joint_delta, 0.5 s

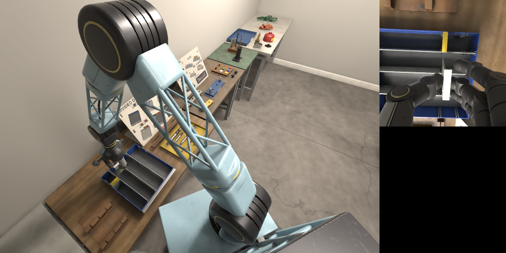R joints -30 36 10 116 3 28 0, 495 390 156, -7 10 -99, 81 59 1, 0, tips 0 -9 174, 30 27 178, 0 10 175, -30 27 178. Torso joints 595. Camera 11 176 941, 59 -23 -78, -36 -93 0

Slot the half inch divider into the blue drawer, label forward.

R509513509487505519493500t500513493i500500500m500485494r500500500
